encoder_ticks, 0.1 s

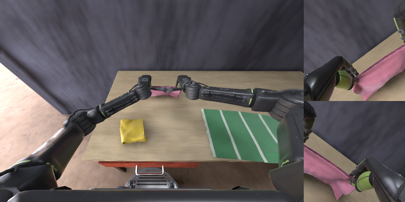R joints 84 44 -104 102 12 -56 93, 624 -176 911, 46 0 -89, 89 1 46, 2, tips 15 36 124, 22 54 127, 2 51 127, -13 47 122, -27 49 109. L joints 56 16 -65 92 -1 -73 66, 625 23 912, 46 0 -89, -89 1 -46, 1, tips 15 -37 124, 20 -54 126, 2 -52 126, -13 -47 122, -28 -49 109. Torso joints 391. Base. Head 0 49. Camera 102 -1 1357, 66 0 -75, 0 -100 0
3009,2544,869,3209,2185,1408,3104,2,15,36,124,22,54,127,2,51,127,-13,47,122,-27,49,109,2680,2235,1313,3099,2032,1213,2796,1,15,-37,124,20,-54,126,2,-52,126,-13,-47,122,-28,-49,109,391,0,0,2048,2048,2602

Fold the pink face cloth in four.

2976,2565,871,3247,2129,1388,3134,0,19,70,107,18,29,115,5,38,120,-12,47,122,-27,49,109,2648,2250,1302,3140,1995,1200,2815,0,20,-72,107,19,-31,116,5,-40,120,-13,-47,122,-28,-50,109,391,0,0,2048,2048,2602
